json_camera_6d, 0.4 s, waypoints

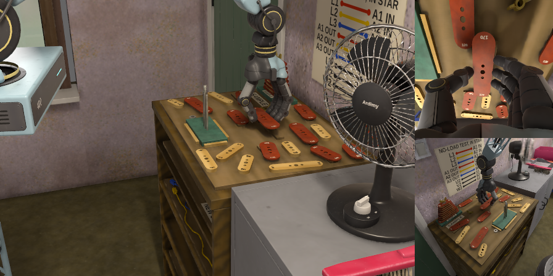R 166 -72 1513, 3 90 43, 96 -15 25, 40, tips 0 -34 175, 30 28 178, 0 28 178, -30 29 177. Camera 642, -1 -91 -42
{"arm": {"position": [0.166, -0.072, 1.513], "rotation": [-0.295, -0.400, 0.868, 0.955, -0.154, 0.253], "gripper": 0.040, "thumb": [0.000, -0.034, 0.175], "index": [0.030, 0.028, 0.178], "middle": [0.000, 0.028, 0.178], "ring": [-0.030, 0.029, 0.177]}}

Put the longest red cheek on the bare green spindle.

{"arm": {"position": [0.065, -0.179, 1.456], "rotation": [-0.295, -0.406, 0.865, 0.956, -0.136, 0.261], "gripper": 0.025, "thumb": [0.000, -0.028, 0.174], "index": [0.030, 0.025, 0.177], "middle": [0.000, 0.026, 0.177], "ring": [-0.030, 0.026, 0.177]}}
